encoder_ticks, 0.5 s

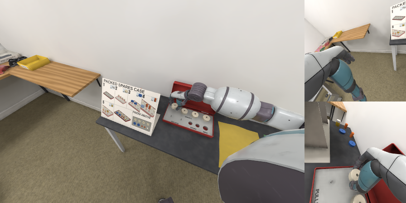R joints 21 68 -21 120 43 -54 32, 573 -381 869, 0 0 -100, 98 18 0, 40, tips 22 29 153, 30 89 154, 5 90 154. L joints -7 53 54 131 69 -91 9, 421 550 1114, 0 0 -100, -100 0 0, 119, tips 21 13 152, 30 -130 154, 6 -130 154. Torso joints 515. Base. Head -22 48. Camera 164 -30 1485, 62 -25 -74, -38 -93 0
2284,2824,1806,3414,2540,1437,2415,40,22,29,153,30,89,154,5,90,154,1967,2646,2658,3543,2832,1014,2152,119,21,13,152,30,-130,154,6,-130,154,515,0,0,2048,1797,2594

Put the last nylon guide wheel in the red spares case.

2279,2813,1800,3403,2527,1446,2412,25,23,50,148,30,75,151,6,81,152,1967,2646,2658,3543,2831,1013,2152,119,21,13,152,30,-130,154,6,-130,154,515,0,0,2048,1798,2594
